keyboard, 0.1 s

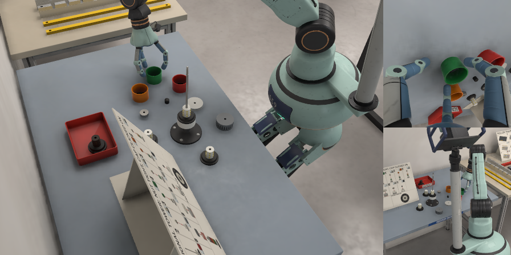R -124 896 1096, 18 94 -28, 50 -33 -80, 75, tips 0 -46 147, 39 23 147, -40 23 146. Base. Camera 1712, 2 74 67, 100 -2 0

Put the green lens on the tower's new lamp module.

-
